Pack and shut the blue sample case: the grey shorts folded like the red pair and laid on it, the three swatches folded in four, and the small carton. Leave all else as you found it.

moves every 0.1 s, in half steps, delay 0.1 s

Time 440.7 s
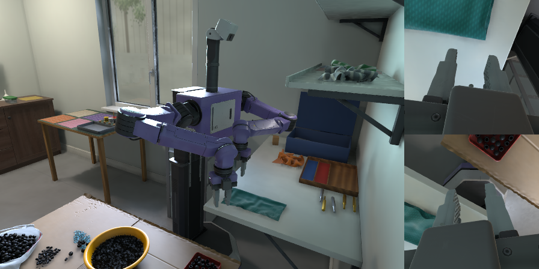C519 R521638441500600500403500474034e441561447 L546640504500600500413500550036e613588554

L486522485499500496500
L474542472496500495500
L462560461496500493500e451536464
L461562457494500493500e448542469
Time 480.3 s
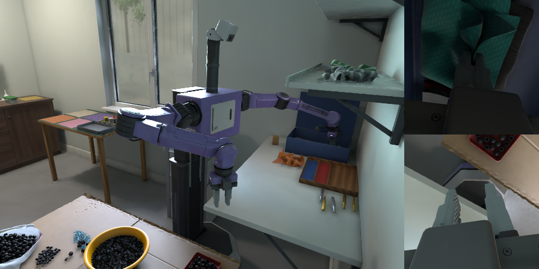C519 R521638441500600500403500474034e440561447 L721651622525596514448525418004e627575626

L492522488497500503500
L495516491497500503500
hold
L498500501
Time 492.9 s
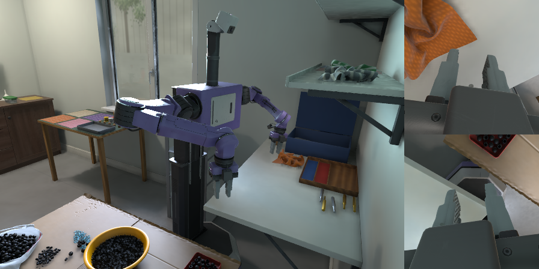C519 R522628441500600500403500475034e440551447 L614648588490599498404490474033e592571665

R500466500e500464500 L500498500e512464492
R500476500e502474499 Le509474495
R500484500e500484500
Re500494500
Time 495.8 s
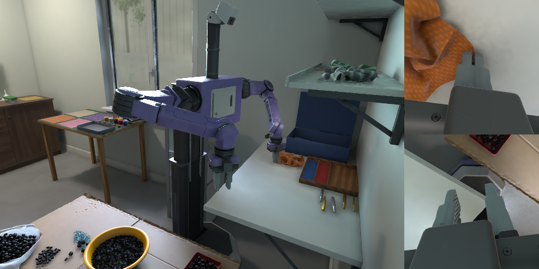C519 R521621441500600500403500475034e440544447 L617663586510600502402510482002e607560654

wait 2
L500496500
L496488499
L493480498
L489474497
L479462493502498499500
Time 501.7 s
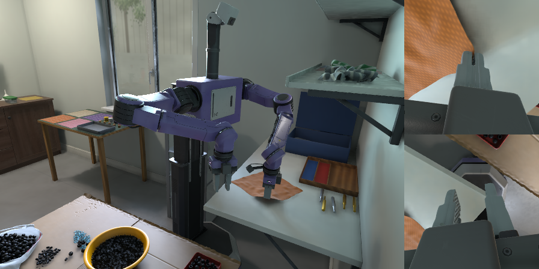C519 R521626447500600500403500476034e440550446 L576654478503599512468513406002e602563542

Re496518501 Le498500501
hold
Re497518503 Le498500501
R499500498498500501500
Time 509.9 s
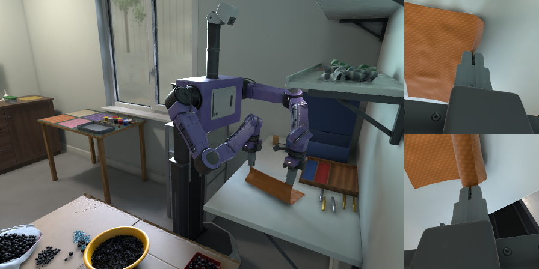C519 R568639527504600494423499436002e508608471 L601638482496600504423500436002e618559557

R562518545499464504500e561482539 L563522547497534503500
R557526542499464504500e544500554 L562528543497536503500
R555534541499464504500e532510562 L557536540497536503500
R547542537499464504500e523512560 L551542536495536504500
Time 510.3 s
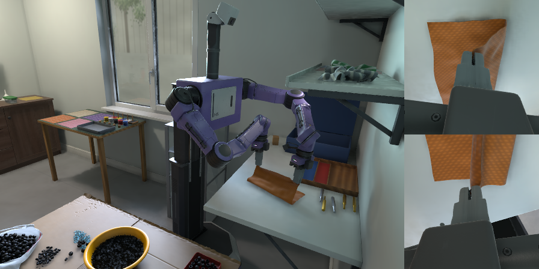C519 R579643535502600493439496421002e521603477 L612642491494600503411496454002e624562567

R542544532499466502500e519510553 L542546532495532504500
R526534520499476502500e510508535 L526534520497522503500
L513516509
L502504501500504500500
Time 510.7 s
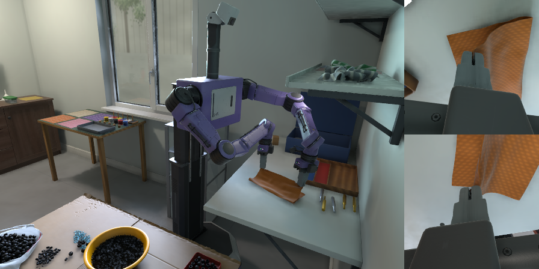C519 R586650540500600492454493411002e525605487 L619649496492600502405493470002e626567574

hold
hold
R501500502
hold
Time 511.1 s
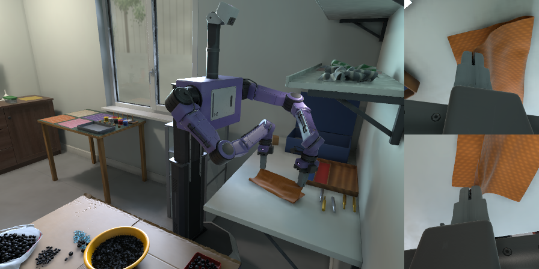C519 R585650540501600492455493411002e525605487 L619649496492600502405493471002e626567574

hold
R501508502500492500500 L505508503499506498500
R502518506501484502500 L510518508498514499500
R505526509501476504500 L518528512496522499500
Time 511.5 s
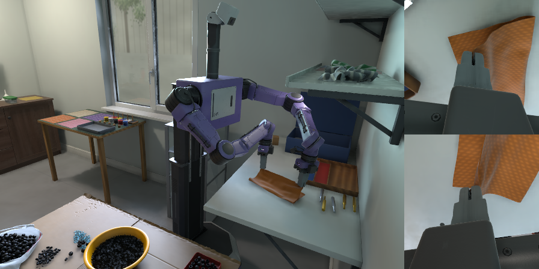C519 R586650541501600492457493410002e525605487 L620650496493600502404494472002e626567574

R505528511501474504500 L518530514496524501500
R507530509501476504500e500506515 L516532512496522501500
R504532505499478502500e498508515 L510532508498520501500
R503532503499482502500e498506515 L505532503498518501500
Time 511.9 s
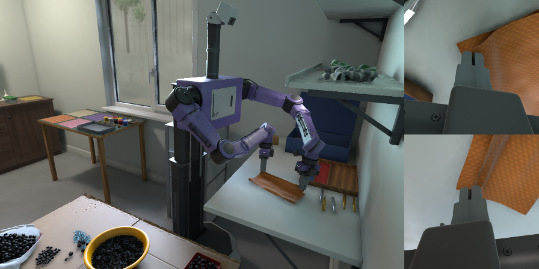C519 R587656542499600493471493405002e525605489 L623655499493600501401493486002e627570576

R503530503498482501500e501504510 L502530501498518501500
R502522501498488501500 L502522501
hold
hold
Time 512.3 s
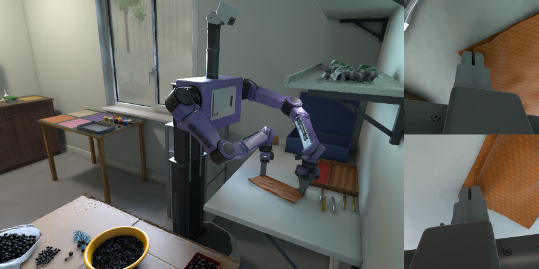C519 R587660543499600491480492402002e525606491 L624660499492600501400492495002e626573576

L500500500
hold
R500500500500500500507 L500500500500502500510
R501500504 L502500499500502500507
R502502506500500500509 L506500498
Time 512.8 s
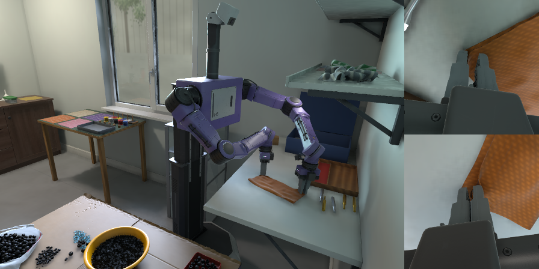C519 R587660543500600491480491402006e525606491 L624660499492600501400492495012e626573576

R500502508 L508500500500500500507
R500502508500500500507 L510500499500500500514
R501500510 L510500499
R501500510 L510502497
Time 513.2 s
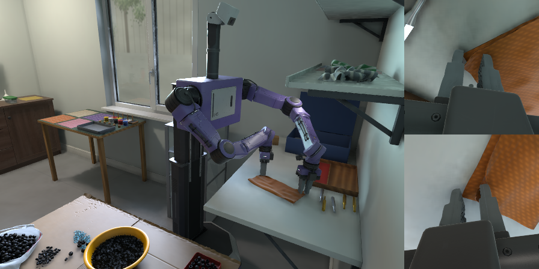C519 R587661544500600491480491402022e525606492 L625660499492600501400492496022e626573576

R502500516502500501500 L514502498499500498500
R503502524506500500500 L522502498499500496500
R504502530508500500500 L529500498500500494500
R504500530508500498504 L531500498500500494504
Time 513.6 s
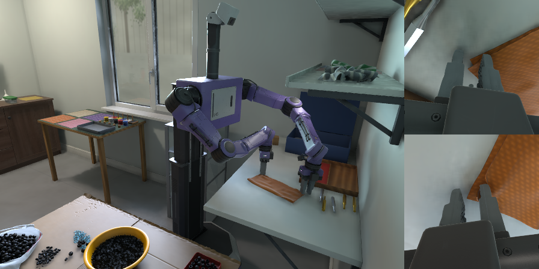C519 R588661547499600493480493402022e526606494 L628661498494600500400494496022e625573575

R503486524 L524486497e501498502
R502468516502500499504 L518470497499500498504
R501454510 L510454497
R500450508 L508450498
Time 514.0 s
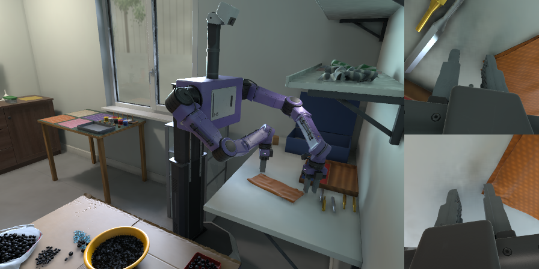C519 R588658551500600496480496402030e527605495 L632658498496600501400496496030e626573575

R500464506 L504462499
R501480504 L502480499
hold
hold
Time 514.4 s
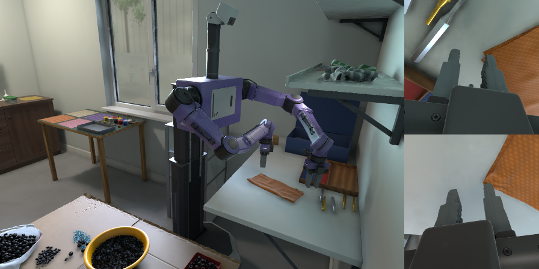C519 R588652552500600496480496402030e530603495 L633652498496600500400496496030e627569576

hold
R483480476502506499500e486506471 L491488511499502498503
R468460451506514498500e474506443 L481476520499506496504
R456446431508520498500e463502419 L472466526499508496500
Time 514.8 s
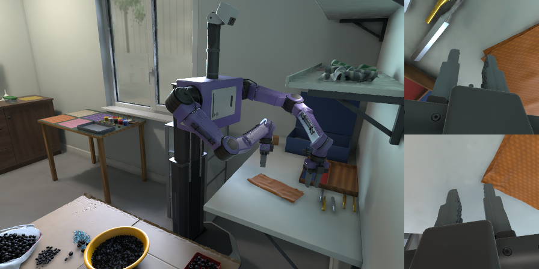C519 R587650550500600496479496402030e529603494 L632651499496600500400496497034e627569577

R453446428506520498500e463496417 L468466527499510496500
R449462429504520501500e460496422 L470466527499510496500
R447478428502520501500e453498426 L471470531501510498500
R447492428501520502500e445498430 L469476531501512498500
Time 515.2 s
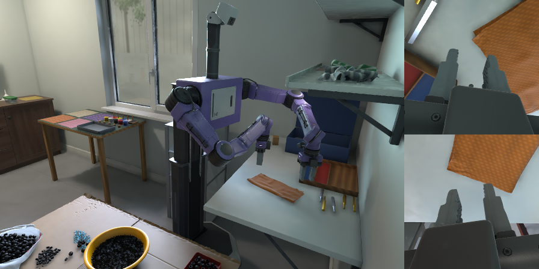C519 R579642538501600500467500406030e523603480 L627645504499600499400499502034e630564583

R446498426499520502500e440498434 L464486535502516499500
R444498426499520502500e439496438 L462492533500520500500
R444498426499520502500e433494440 L462494535500520500500
R444498426500518500500e430492443 L462494535500520500500e504502530
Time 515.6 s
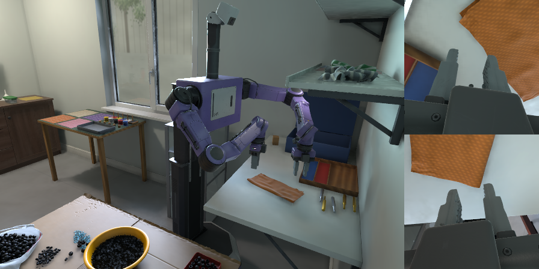C519 R570641525501600500456500410030e513603468 L621642509500600500401500512034e631562588

R446498426500520500500e425490446 L463494537501520502500
R444498426501520502500e422488451 L462496535501522502500
R444498424499520502500e421486455 L462494535500522500500
R443500422499520502500e414484459 L462494535502520499500
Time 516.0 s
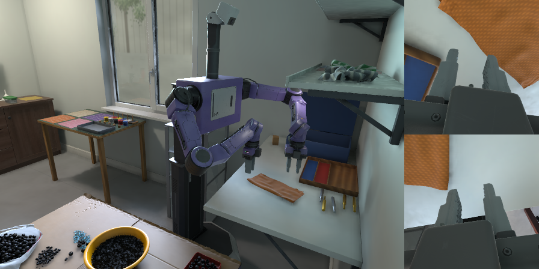C519 R560640512501600500445501416030e500602458 L614641516500600499403500525034e632562594

R442504418500522500500e407482463 L460496536502520499500
R442504417500524500500e402476467 L456500537500522500500
R441506415500524500500e399472472 L448506537500524500500
R441504415499524502500e402466477 L442506539501526502500
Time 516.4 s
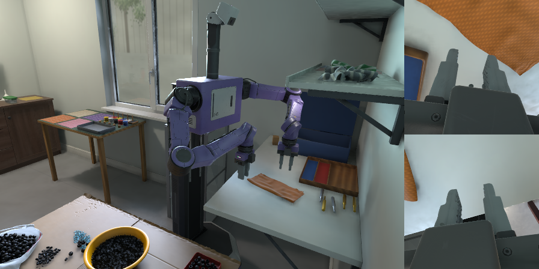C519 R550641497501600500435501424030e483599451 L607641522500600500407500538034e632562598

R441506415499522502500e402462483 L440508537501526502500
R441506415498522501500e403456487 L440508539500526500500
R441506415500524500500e406450491 L440510539500526500500
R441504415500524500500e411444493 L440508539502526499500
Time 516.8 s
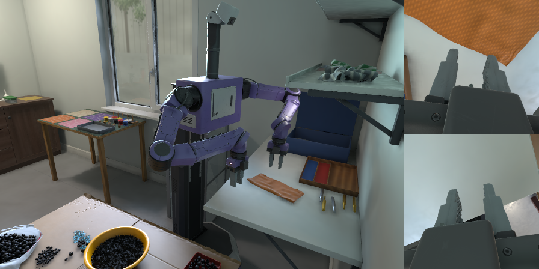C519 R540642482500600500425500434030e465592448 L596642529500600499414500552034e632563601

R441504415500524500500e416438498 L442508537502526499500
R441504415500524500500e423428500 L442508539500526500500
R445504420500522500500e438424501 L442510539500526500500
R462504444e459446501 L442518537501528502500
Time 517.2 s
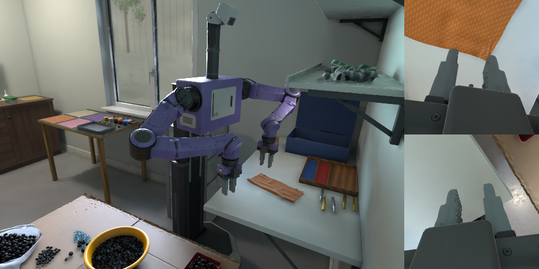C519 R530643467501600500416501446030e450581447 L586644535500600500424500565034e632564601

R482502472498508501500e483470498 L445526532501528502500
Re498492499 L462522521501522502500
hold
hold
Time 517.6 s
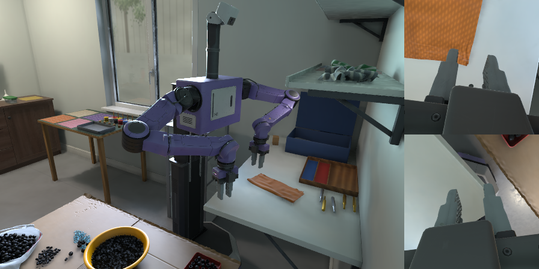C519 R526643461501600499413500451030e445574447 L577647540499600500435500576034e631568600

L500500500
hold
L499502498499498498503
L498518492497498497500
L496536485492498494500
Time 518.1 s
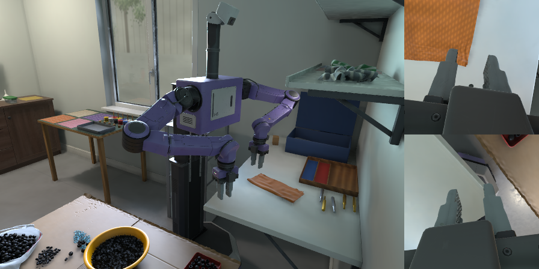C519 R526643461500600499413500451030e445574446 L577647540500600500435500576037e631568600

L494550479490498492500
L494552477489498491500
L496550485e489536482
L498546492
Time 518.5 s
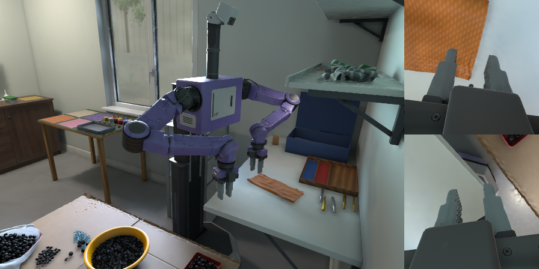C519 R526643461500600499413500451030e445574447 L576655537504600495434506575037e630572596

L499536498
L500522500
L500514500
L502510499499500498492
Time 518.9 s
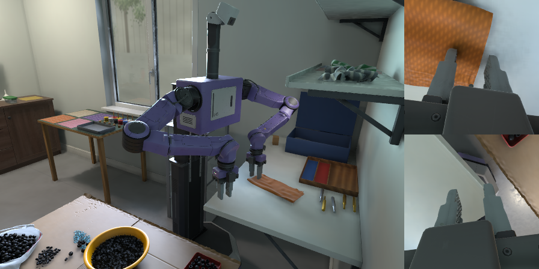C519 R526643461500600499413500451030e445574446 L576662536505600494434508575037e629577594

L503508497497500497500
L505504495495500497491
L508504492493500496500
L509504489492500494492
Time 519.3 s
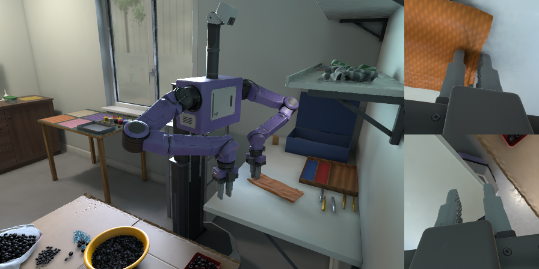C519 R526643461500600499413500451030e445574446 L576663536507600493434510575020e628577594

L513504486492498494500
L511504487492498494494
L512504484492500494493
L510504491494500493500
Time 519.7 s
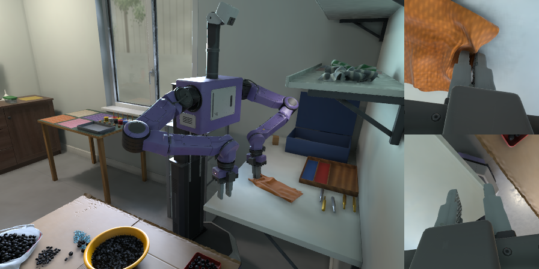C519 R526643461500600499413500451030e445574447 L578662534510599489434515574008e629577594

L507504494
hold
L502504499
L502504499500500500490
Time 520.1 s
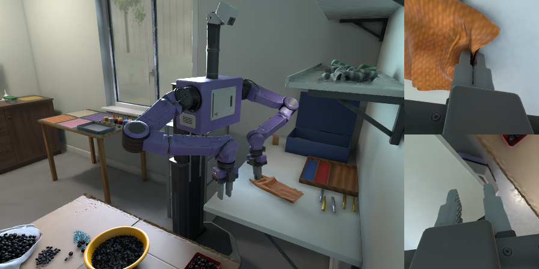C519 R526643461500600499413500451030e445574446 L579662533513598486435519573006e628577594

hold
hold
L499498502
L499488502e502498508
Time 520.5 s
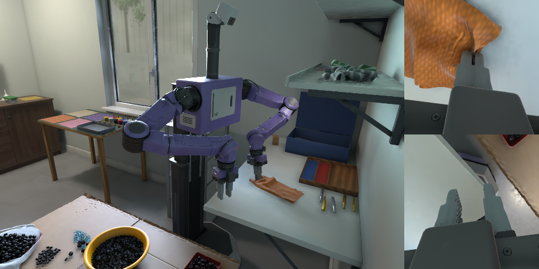C519 R526643461500600499413500451030e445574446 L579662533513598486435520573002e629577594

L500478500
L501470498
L505458495501498502500
L507448494
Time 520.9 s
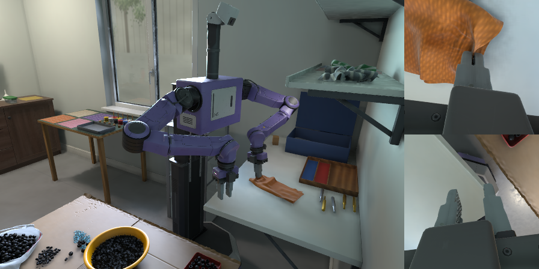C519 R526643461500600499413500451030e445574446 L579658533513598486435519573002e629576595

L506440492502496501500e509468502
L506442492502494501500e506472500
L505460495
L503480497
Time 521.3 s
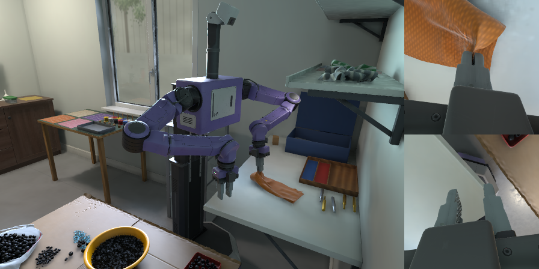C519 R526643461500600499413500451030e445574446 L580648531512598487432517572002e630571595

hold
hold
hold
L495516505501502502500
L491530511503502503500
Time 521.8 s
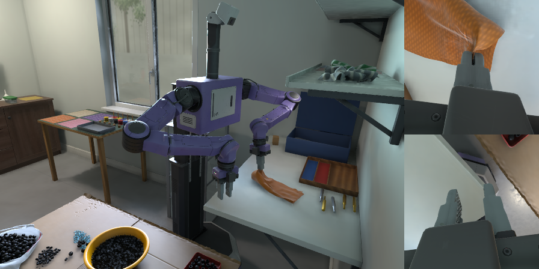C519 R526643461500600499413500451030e445574446 L580646531512599488432517571002e631569595

L487542514503502503500
L489542513503502503500
L489540513505502505500
L491538511506504507500e494520502
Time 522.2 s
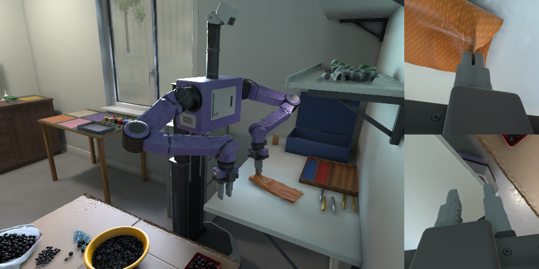C519 R526643461500600499413500451030e445574446 L579653533510599489433515572002e630572595

L492536508506504507500e494520500
L492534508505504505510e494520500
L496522507505502503507
L495510505505500503509
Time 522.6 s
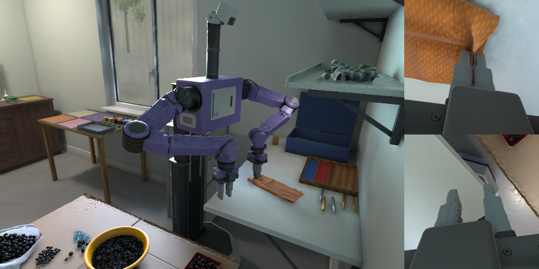C519 R526643461500600499413500451030e445574447 L577660535506600493434509575012e629575595

L497500503503500503500
L497498503503500503512
L497496503503500503500
L499496504502500501507
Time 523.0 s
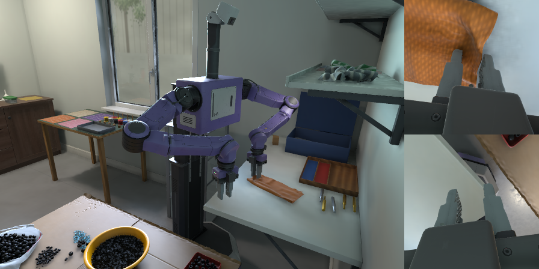C519 R526643461500600499413500451030e445574447 L576660536504600495434506575024e629576594

L499488502502500501500
L500480500500500500506
L501472498
L501472498
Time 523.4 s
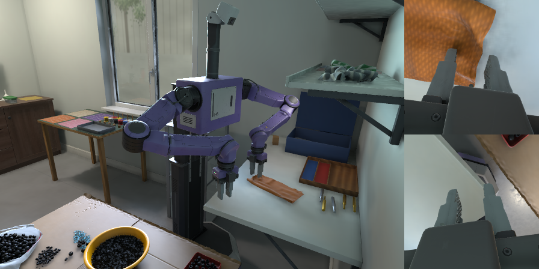C519 R526643461500600499413500451030e445574447 L576658536503600496434505575037e629575594

L502480499
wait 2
L500500500
hold
L499504498
